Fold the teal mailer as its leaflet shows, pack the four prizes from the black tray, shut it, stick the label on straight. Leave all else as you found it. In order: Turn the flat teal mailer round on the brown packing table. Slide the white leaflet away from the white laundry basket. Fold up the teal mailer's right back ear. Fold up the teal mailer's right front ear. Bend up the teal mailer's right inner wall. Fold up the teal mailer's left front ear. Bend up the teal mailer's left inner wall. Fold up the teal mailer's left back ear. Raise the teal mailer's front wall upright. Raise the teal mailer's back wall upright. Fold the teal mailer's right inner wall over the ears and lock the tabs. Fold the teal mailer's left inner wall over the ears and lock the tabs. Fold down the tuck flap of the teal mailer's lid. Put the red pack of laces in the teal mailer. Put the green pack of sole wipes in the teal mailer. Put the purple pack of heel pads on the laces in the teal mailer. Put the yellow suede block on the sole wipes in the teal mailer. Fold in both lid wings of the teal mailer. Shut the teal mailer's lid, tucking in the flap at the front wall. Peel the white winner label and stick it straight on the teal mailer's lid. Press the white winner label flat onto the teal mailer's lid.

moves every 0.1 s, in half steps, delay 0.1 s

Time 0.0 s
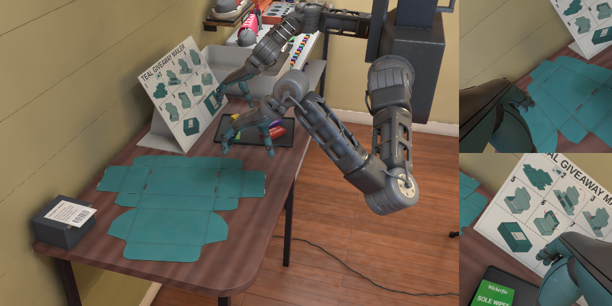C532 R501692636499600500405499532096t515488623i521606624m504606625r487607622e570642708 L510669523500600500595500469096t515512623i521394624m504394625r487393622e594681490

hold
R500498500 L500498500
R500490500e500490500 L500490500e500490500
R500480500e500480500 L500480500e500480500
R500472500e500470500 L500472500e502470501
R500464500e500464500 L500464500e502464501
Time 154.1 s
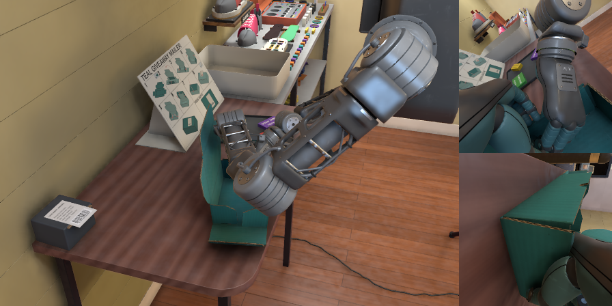C532 R501718568420556522484515403006t514538624i521559624m504558625r487557621e620654610 L501703559494600504488503401046t514484625i521424625m504422625r487422622e515642446

R505518497502500513500t502511496m500497499 L501532484
R505520497 L501532484i499490502
R508522496502498513500 L503532484
R508524496502498515500 L501532484i499493502
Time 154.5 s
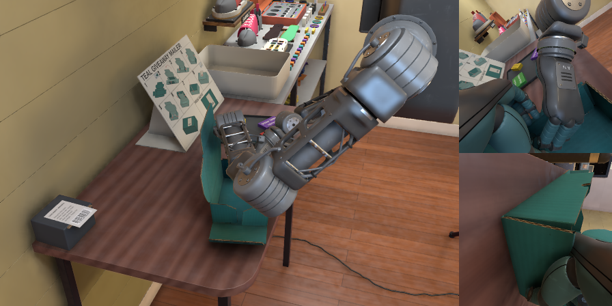C532 R500718568419555522483514402006t516538623i521559624m504558625r487557621e620654610 L501703558494600505488504401048t514484625i521420625m504422625r487422622e515642445

Li499494501
L502534486i499496500
R508524494504500514500 Li499498500
hold
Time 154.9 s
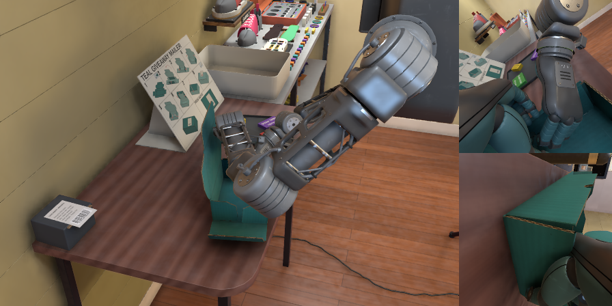C532 R500718568419555521484514402006t516538623i521560624m504558625r487557621e620653612 L501703558494600505488504401049t514484625i521418626m504422625r487422622e515642444

Li499500500
R507524492t501513495i499495498m500496498r500499500 L502530488i499501500
R506520489505500512500t502517493i499493497m500495497 L502514492
R504516489505500510500r500498500 L503492497i499501501
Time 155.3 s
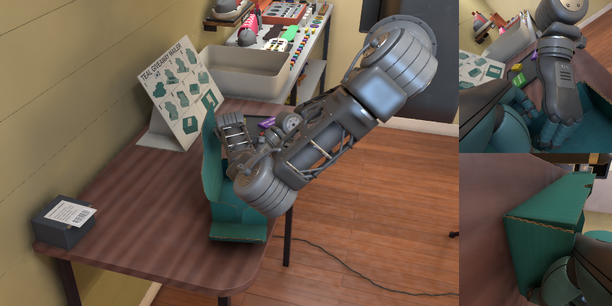C532 R500718568419555522484515402005t516538623i521559624m504558625r487557621e620653611 L501703558494600505488504401049t514484625i521419625m504422625r487422622e515642444

R502512488506498508500t502518493 L504466489i499502501
R500508487506496506500i500494498 L505444472t501495500i500504500m500505500r500505500
R499506489504500508500r501498499 L502458440500504500500i501506499e490474438
R502506492501506509500 L502484413504508499500t500495500i501507499m500505500r500505500
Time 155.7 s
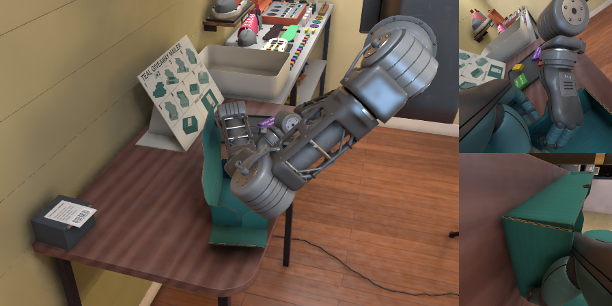C532 R500718567420556524484519403005t515538623i521559624m504557624r487556621e621655608 L502695554493600501488501401044t515482625i520422626m504425625r487425622e513641442

R504508495499510508500 L498498401506508500500t500500499i501503500m499500500
R505508497500512506500i499493498 L493502401507508498500t500494499i500503500m500501500
R507508498501514504500t502516494m500493498 L487504402507508498500t500498500i500503500m500501500
R506508500503516505500i499491497r500497499 L483506402507508498500t500494499i500504499
